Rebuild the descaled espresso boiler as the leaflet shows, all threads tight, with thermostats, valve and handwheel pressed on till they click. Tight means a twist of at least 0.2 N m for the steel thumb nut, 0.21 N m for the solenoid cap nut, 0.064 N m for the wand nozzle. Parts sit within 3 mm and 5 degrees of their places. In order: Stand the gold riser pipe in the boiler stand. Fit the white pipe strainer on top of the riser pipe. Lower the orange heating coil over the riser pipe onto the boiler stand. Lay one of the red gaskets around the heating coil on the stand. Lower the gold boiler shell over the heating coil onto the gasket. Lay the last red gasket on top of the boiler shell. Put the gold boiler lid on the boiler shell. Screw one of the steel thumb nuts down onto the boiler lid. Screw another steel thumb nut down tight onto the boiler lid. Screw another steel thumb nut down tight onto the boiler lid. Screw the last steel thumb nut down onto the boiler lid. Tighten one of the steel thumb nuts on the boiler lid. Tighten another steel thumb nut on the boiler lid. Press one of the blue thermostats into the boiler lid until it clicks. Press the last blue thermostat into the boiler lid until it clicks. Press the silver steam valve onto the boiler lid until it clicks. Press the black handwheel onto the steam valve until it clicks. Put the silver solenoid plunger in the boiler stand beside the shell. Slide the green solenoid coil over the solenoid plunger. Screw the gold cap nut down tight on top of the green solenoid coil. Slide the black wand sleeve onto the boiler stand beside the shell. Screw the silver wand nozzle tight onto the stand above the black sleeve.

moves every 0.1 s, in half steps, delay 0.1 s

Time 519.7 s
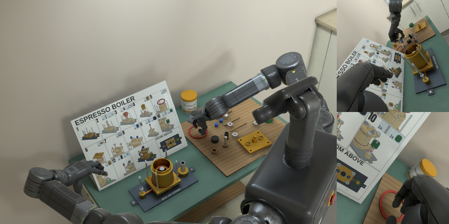C541 R518799558499600500451500587008t517529606i518561606m506543573r490540565l479539559e601721552 L423767464519596521439528426096t515512623i521394624m504394625r487393622l472396602e460733397

R528566536t500501500i500501501m500500501r500500501l500500501
R511558513r500500501e487518499
R502540504i499505502m500500501r500500501l500500501
R499518497
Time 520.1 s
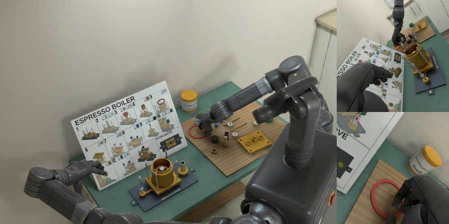C541 R522811565500600499451501587007t518531606i518562608m506543575r490540567l479539560e605725552 L423767464519596521439528426096t515512623i521394624m504394625r487393622l472396602e460733397

hold
hold
hold
hold
hold
